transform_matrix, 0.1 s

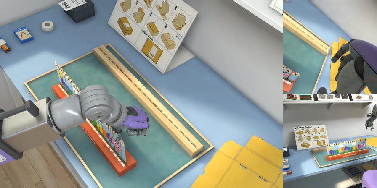R 679 -87 257, -5 -6 -100, 99 15 -6, 35, tips 15 10 113, 15 85 114, 7 36 87, -8 31 78, -18 32 70. Base. Camera 464 -601 1101, 27 58 -77, 92 -38 4
matrix: -0.153 0.987 -0.054 0.679 0.987 0.149 -0.065 -0.087 -0.056 -0.063 -0.996 0.257; gripper: 0.035; thumb: 0.015 0.010 0.113; index: 0.015 0.085 0.114; middle: 0.007 0.036 0.087; ring: -0.008 0.031 0.078; little: -0.018 0.032 0.070
base: 0.000 0.000 0.000

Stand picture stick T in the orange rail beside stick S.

done
